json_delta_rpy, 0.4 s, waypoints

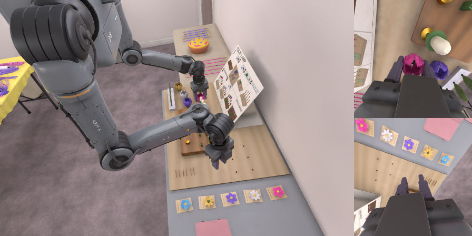R 360 -221 211, 0 0 -100, -86 -51 0, 29. L 368 324 66, 0 0 -100, -98 -18 0, 48. Base. Camera 258 -642 928, -4 69 -72, 99 -8 -13

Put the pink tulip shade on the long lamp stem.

{"left": {"position": {"x": -0.1, "y": -8.5, "z": 157.9}, "rotation": {"roll": -0.1, "pitch": -0.1, "yaw": -16.6}, "grip": 0.49}, "base": {"forward": 0.0, "left": -0.1, "turn_left": 0.0}}
